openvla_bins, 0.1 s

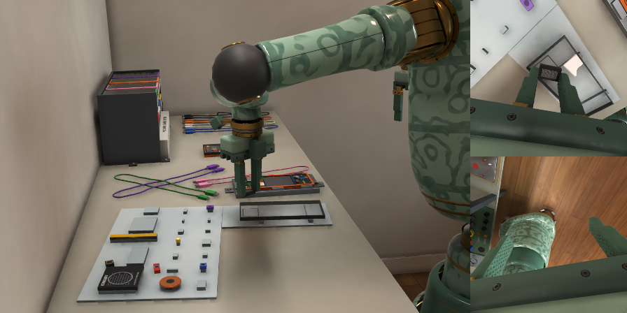R 486 -122 1606, 4 95 30, 76 -22 61, 110. L 29 67 1253, 3 95 30, 80 -20 56, 29. Base. Camera 1285, -3 -95 -31

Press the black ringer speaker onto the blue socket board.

128 128 128 128 128 128 255 137 123 137 129 116 124 47 128 128 128
